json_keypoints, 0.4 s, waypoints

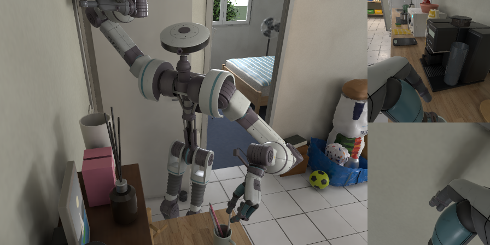R 411 -111 916, 79 60 11, 60 -80 2, 119, tips 21 -14 152, 30 130 154, 6 130 155. L 464 478 208, 39 -42 -82, -73 -68 0, 11, tips 22 -36 153, 23 -81 155, 9 -54 93. Camera 1200 708 997, -76 -45 -47, -52 86 0
{"right": {"points": [315.8, -182.7, 903.2, 369.2, -55.2, 914.5, 452.7, -166.3, 918.0], "thumb": [21.3, -13.6, 151.9], "index": [29.9, 129.6, 153.6], "middle": [5.7, 130.2, 154.5]}, "left": {"points": [418.0, 528.3, 306.6, 453.1, 467.7, 207.9, 475.6, 488.8, 207.8], "thumb": [21.6, -36.1, 153.0], "index": [23.1, -80.6, 155.2], "middle": [8.6, -54.2, 93.0]}}

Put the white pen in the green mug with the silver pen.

{"right": {"points": [316.1, -182.8, 902.9, 369.5, -55.3, 914.1, 453.0, -166.3, 917.6]}, "left": {"points": [417.7, 549.0, 388.0, 452.7, 488.4, 289.3, 475.0, 509.3, 289.1], "thumb": [21.7, -35.8, 153.2], "index": [22.9, -80.5, 155.2], "middle": [8.6, -54.2, 93.2]}}
